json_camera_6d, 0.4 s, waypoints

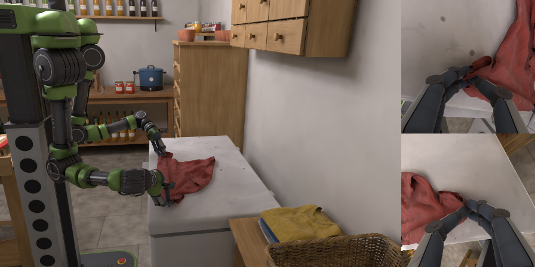R -126 258 1103, 31 71 64, -25 71 -66, 0, tips 0 -5 146, 12 5 147, -12 6 147. L -195 113 1524, 41 91 4, 50 -19 -85, 0, tips 0 6 145, 12 -6 147, -12 -4 146. Base. Camera 1484, 1 -95 -32
{"right": {"position": [-0.126, 0.258, 1.103], "rotation": [0.918, -0.045, -0.395, -0.250, 0.707, -0.661], "gripper": 0.000, "thumb": [0.000, -0.005, 0.146], "index": [0.012, 0.005, 0.147], "middle": [-0.012, 0.006, 0.147]}, "left": {"position": [-0.195, 0.113, 1.524], "rotation": [0.762, -0.368, 0.533, 0.499, -0.192, -0.845], "gripper": 0.000, "thumb": [0.000, 0.006, 0.145], "index": [0.012, -0.006, 0.147], "middle": [-0.012, -0.004, 0.146]}, "base": [0.000, 0.000, 0.000]}

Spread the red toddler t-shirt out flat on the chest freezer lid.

{"right": {"position": [-0.124, 0.260, 1.103], "rotation": [0.918, -0.043, -0.394, -0.251, 0.706, -0.662], "gripper": 0.000, "thumb": [0.000, 0.024, 0.127], "index": [0.012, -0.019, 0.134], "middle": [-0.012, -0.017, 0.135]}, "left": {"position": [-0.193, 0.115, 1.524], "rotation": [0.759, -0.375, 0.532, 0.494, -0.200, -0.846], "gripper": 0.000, "thumb": [0.000, -0.023, 0.127], "index": [0.012, 0.018, 0.135], "middle": [-0.012, 0.018, 0.135]}, "base": [-0.016, 0.000, 0.000]}
